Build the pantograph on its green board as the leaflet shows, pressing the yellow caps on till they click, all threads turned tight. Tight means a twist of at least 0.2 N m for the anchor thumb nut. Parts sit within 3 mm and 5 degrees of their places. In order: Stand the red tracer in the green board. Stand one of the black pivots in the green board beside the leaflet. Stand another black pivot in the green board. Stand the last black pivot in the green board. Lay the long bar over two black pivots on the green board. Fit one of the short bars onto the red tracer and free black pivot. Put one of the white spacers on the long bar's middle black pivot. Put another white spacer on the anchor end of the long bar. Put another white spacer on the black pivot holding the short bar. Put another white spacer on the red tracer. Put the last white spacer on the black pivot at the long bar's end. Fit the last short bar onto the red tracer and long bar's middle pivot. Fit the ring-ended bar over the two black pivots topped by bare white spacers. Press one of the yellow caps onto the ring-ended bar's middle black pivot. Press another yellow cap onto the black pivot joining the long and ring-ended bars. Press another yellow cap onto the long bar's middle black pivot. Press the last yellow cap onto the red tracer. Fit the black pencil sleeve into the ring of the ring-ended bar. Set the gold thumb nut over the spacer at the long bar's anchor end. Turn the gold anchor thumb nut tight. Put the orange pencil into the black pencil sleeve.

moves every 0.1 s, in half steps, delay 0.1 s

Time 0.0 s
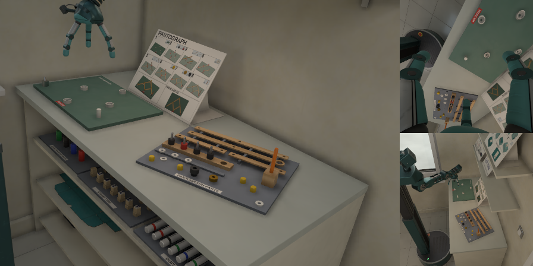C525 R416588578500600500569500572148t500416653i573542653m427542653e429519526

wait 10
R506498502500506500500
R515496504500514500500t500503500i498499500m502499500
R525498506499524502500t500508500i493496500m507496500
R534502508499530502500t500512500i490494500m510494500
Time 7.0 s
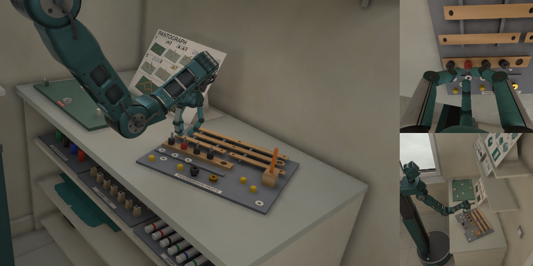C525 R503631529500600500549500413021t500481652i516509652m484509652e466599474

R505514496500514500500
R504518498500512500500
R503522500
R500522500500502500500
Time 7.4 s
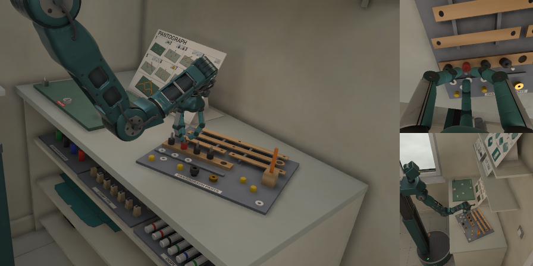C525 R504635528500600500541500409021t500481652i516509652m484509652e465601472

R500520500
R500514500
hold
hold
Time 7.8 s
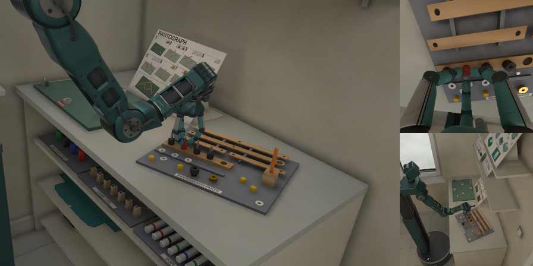C525 R504638528500600500541500409021t500481652i516509652m484509652e464601471

Rt500502500i498499500m502499500
Rt500505500i496498500m504498500
Ri496498500m504498500
Rt500505500i496498500m504498500
Rt500505500i496497500m504497500
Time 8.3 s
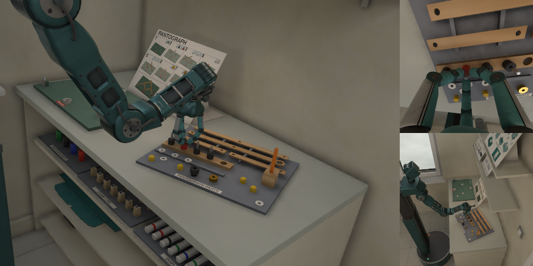C525 R504638528500600500541500409011t500487652i512507653m488507653e464601471

Rt500505500i496497500m504497500
Rt500505500i495497500m505497500
Rt500501499i498499499m501499499
Rt500503497i494497496m505497496
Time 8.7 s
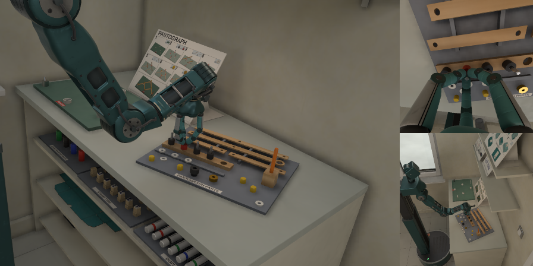C525 R504638528500600500541500409005t500490653i510506654m490505653e464601471

Rt500507496i490494494m509495494
Rt500509496i489493493m511494493
hold
hold
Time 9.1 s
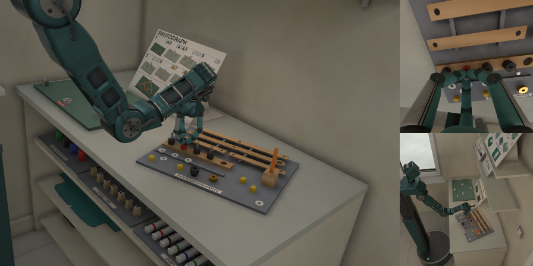C525 R504638528500600500541500409003t500491652i509505652m491505652e464601471

R501476498
R507450498500502500500
R524428491500504500500
R543420482500506500500
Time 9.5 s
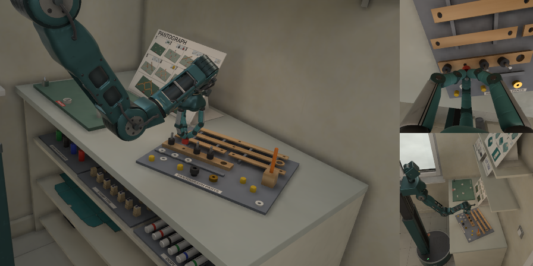C525 R506628527500600500539500408003t500491652i509505652m491505652e467599473

R566428472500510500500
R581446466500512500500
R588476463500512500500
R584506465498510499500
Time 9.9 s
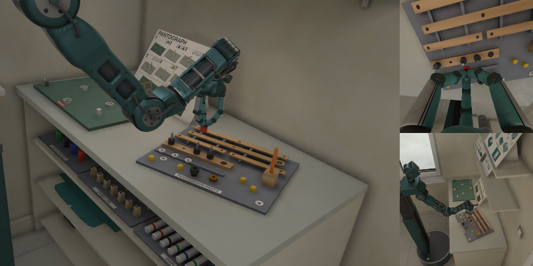C525 R522617520500600501532501405003t500491652i509505652m491505652e479592473

R559526474498508499500
R532530487
R512520494500502500500
hold
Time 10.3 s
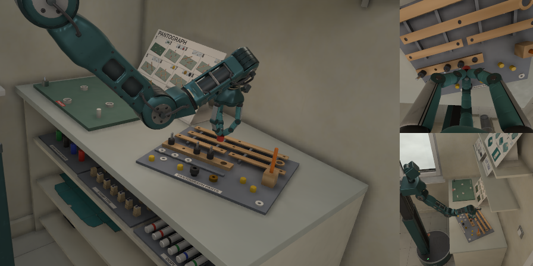C525 R531622516500600500528500404003t500491652i509505652m491505652e483590471

R500502500
hold
B499500500
B490500500
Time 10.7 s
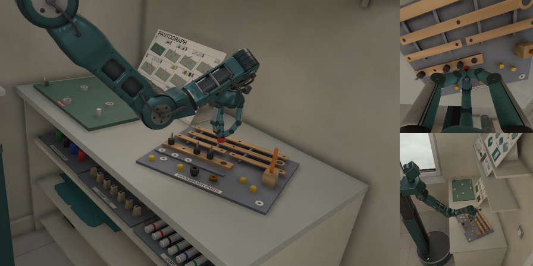C525 R531622516500600500528500404003t500491652i509505652m491505652e483590471

B475500500
B461500500
B453500500
R492492494501500498500 B453500500
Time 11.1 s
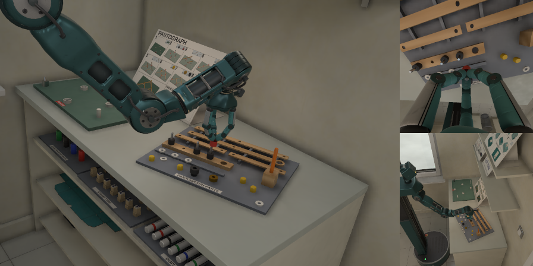C525 R521622506500600500528500404003t500491652i509505652m491505652e472590460

R498498499 B461500500
B477500500
B493500502
B501500509
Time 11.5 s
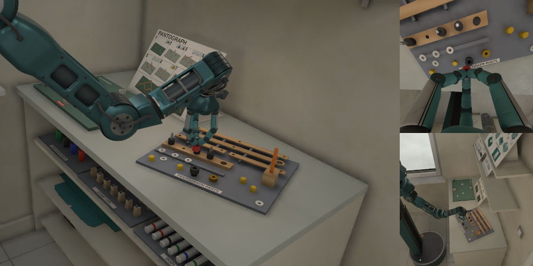C525 R512621496500600500528500404003t500491652i509505652m491505652e464590452

B502500521
R499500502 B501500533
B500500543
R494498501 B499500552
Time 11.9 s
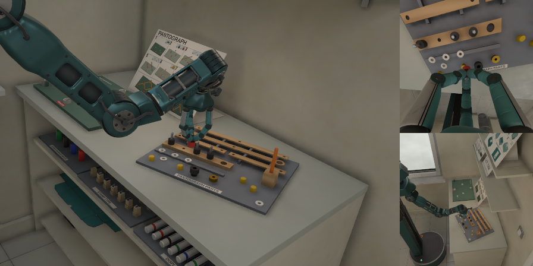C525 R505622508500600500537500407003t500491652i509505652m491505652e461590458

B499500560
Rt500508496m509494495 B500500567
B500500572
B500500576
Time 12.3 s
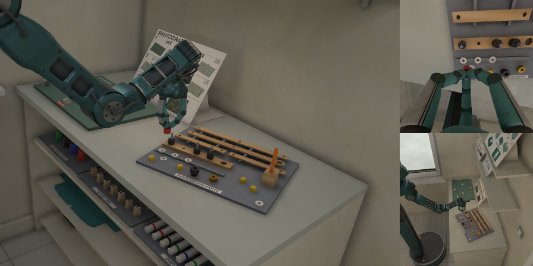C525 R483622527500600500554500416003t500491652i509505652m491505652e450590469

R497498500 B500500578
B500500579
B500500577
B500500574
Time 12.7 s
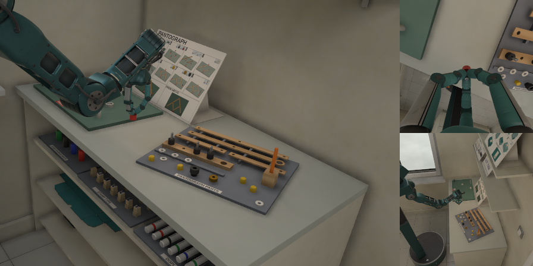C525 R457622542500600500570500429003t500491652i509505652m491505652e438590477

R501500498 B500500570
B500500564
B500500556
B500500547
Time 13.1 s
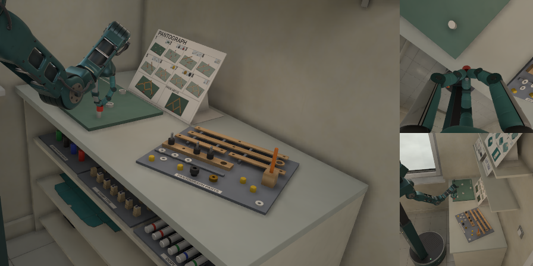C525 R428622551500600500583500445003t500491652i509505652m491505652e423590484

R503500500 B500500538
B500500527
B500500516
R503498500 B502500506
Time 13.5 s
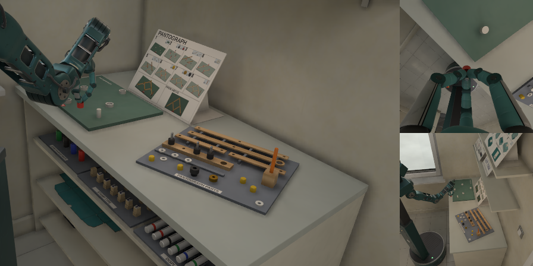C525 R414622553500600500589500454003t500491652i509505652m491505652e414590486

B509500501
B521500499
B534500499
B546500500
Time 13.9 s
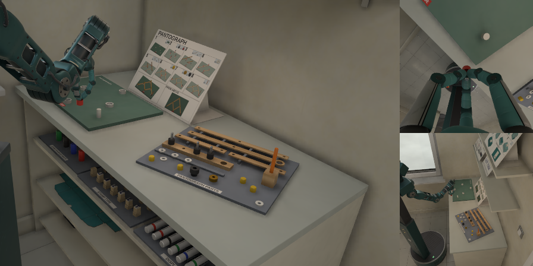C525 R413621561500600500589500454003t500491652i509505652m491505652e413590495

B554500500
B560500500
B562500500
B562500500
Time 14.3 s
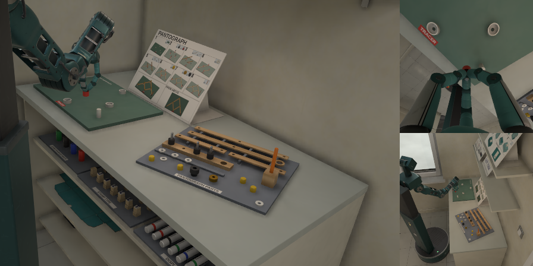C525 R412622587500600500589500454003t500491652i509505652m491505652e411590520

B559500500
B552500500
B543500501
B532500501
